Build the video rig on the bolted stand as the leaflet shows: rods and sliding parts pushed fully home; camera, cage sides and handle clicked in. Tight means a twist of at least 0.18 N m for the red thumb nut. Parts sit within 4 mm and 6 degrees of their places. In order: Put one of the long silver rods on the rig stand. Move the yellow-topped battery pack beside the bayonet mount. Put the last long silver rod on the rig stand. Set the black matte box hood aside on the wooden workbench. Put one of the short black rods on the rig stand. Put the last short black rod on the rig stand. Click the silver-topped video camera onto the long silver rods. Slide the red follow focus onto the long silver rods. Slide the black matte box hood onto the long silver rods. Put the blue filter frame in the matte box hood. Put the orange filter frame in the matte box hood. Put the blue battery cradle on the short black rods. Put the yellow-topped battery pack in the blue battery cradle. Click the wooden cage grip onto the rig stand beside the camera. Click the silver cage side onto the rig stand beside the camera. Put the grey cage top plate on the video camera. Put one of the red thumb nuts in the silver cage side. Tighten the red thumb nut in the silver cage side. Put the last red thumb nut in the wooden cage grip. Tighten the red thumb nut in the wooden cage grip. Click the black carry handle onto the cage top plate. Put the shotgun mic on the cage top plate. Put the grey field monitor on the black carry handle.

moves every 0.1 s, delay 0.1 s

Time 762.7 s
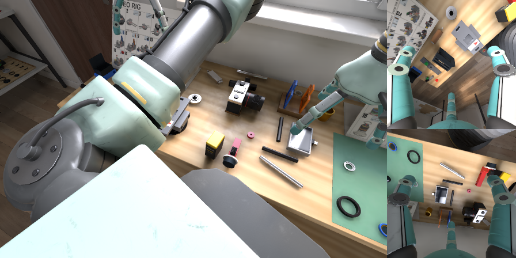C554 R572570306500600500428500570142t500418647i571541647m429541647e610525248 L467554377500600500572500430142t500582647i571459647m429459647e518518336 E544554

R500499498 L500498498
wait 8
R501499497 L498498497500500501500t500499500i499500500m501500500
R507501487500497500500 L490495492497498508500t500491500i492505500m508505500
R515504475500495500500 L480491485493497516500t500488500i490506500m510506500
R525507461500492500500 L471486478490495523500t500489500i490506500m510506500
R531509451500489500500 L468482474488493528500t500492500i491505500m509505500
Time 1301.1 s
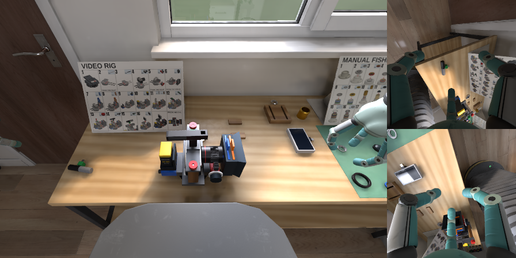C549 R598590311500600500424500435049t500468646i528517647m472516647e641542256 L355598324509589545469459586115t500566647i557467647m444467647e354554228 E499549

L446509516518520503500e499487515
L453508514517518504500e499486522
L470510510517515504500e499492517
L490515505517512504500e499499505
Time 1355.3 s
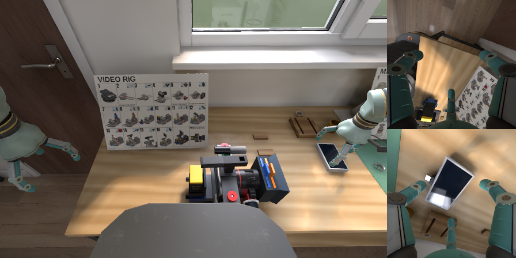C549 R634637343500600500400500502115t500437647i558534647m442533647e632558275 L399605309500600501423500564119t500567646i558466647m442466647e356550252 E499549

hold
Rt500499500
hold
hold
R497497499500500492500t500492500i507504500m493504500
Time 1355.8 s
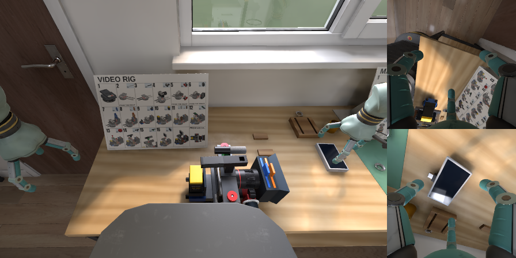C549 R634633343500600500400500502118t500433647i558534647m442534647e633556274 L399605309500600500423500564119t500567646i558466647m442466647e356550252 E499549

R494495499499500483500t500485500i513507500m487507500
R491494499499501475500
R490494500498501471500
R489495500499501469500m498501500
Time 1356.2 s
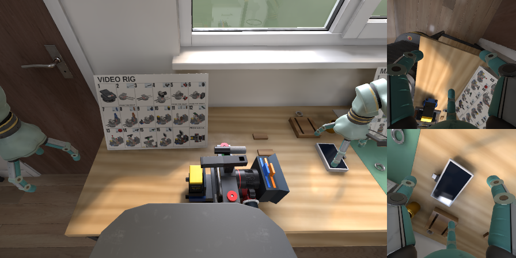C549 R633632343521598499402521502142t500419647i571541647m430540647e632555276 L399605309500600500423500564119t500567646i558466647m442466647e356550252 E499549

R489495500499501468500
R490495500499501467500
R490495500499501467500e469492540
R491495500499501468500e462493545
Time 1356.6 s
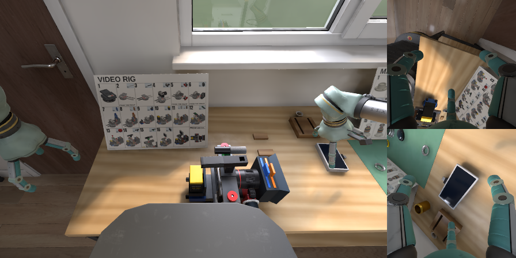C549 R630631343556583497417556503142t500418647i571541647m429541646e627554285 L399605309500600500423500564119t500567646i558466647m442466647e356550252 E499549

R491495500499500469500
R492495500499500471500
R493496500499500474500
R496497499500501483500
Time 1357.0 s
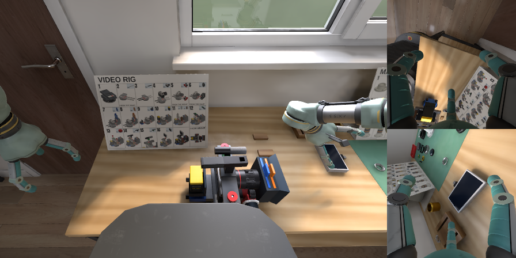C549 R628629343582557496443582502142t500418647i571541647m429541647e614552299 L399606308500600500423500564119t500567646i558466647m442466647e356551252 E499549

hold
R500498498500500498500
R501499498
hold
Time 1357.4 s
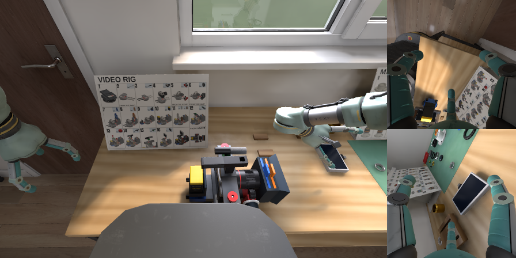C549 R627628343588547496453588503142t500418647i571541647m429541647e607552304 L399606308500600500423500564119t500567646i558466647m442466647e356550252 E499549

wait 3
R501499499
hold
hold
R501499499t500496498i503502498m497502498
hold
